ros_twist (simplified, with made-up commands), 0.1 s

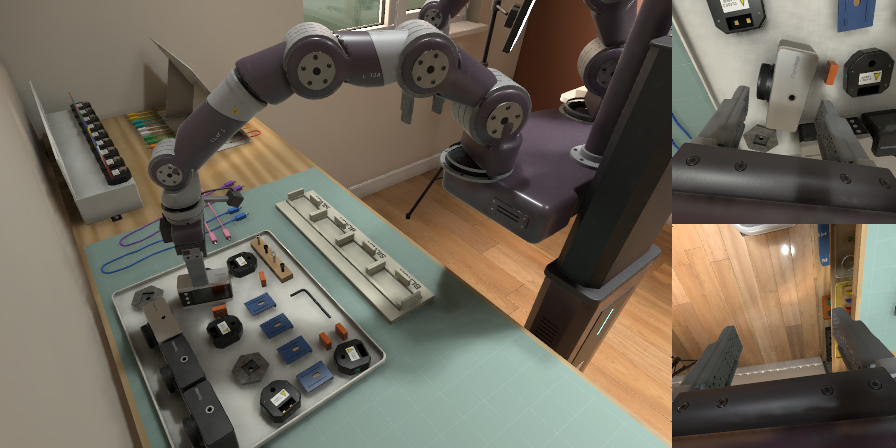R 348 44 220, 0 0 -100, 0 100 0, 94. L 280 669 90, 0 0 -100, -94 33 0, 69. Base. Camera -354 791 657, 65 -45 -62, -57 -82 0

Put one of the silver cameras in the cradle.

right_twist: {linear: {x: 0.000, y: 0.000, z: 0.000}, angular: {x: 0.00, y: 0.00, z: 0.00}}
right_gripper: {position: 0.094}
left_twist: {linear: {x: 0.007, y: -0.005, z: -0.094}, angular: {x: 0.00, y: 0.00, z: 0.00}}
left_gripper: {position: 0.069}
cmd_vel: {linear: {x: 0.000, y: 0.000}, angular: {z: 0.00}}
